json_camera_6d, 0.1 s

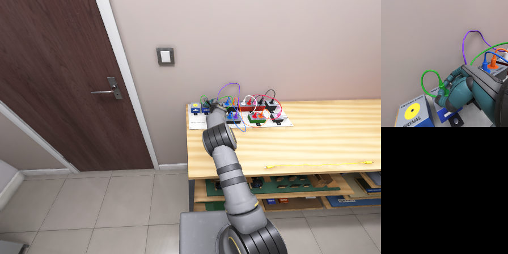R 95 -146 945, -60 -6 80, 69 -54 48, 2, tips 16 28 91, 16 46 93, 6 38 53. Base. Camera 645, 0 -68 -73
{"arm": {"position": [0.095, -0.146, 0.945], "rotation": [-0.403, -0.841, -0.362, 0.691, -0.538, 0.483], "gripper": 0.002, "thumb": [0.016, 0.028, 0.091], "index": [0.016, 0.046, 0.093], "middle": [0.006, 0.038, 0.053]}, "base": [0.000, 0.000, 0.000]}

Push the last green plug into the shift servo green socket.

{"arm": {"position": [0.096, -0.146, 0.942], "rotation": [-0.403, -0.843, -0.357, 0.692, -0.536, 0.484], "gripper": 0.000, "thumb": [0.017, 0.044, 0.081], "index": [0.019, 0.032, 0.081], "middle": [0.006, 0.037, 0.055]}, "base": [0.000, 0.000, 0.000]}
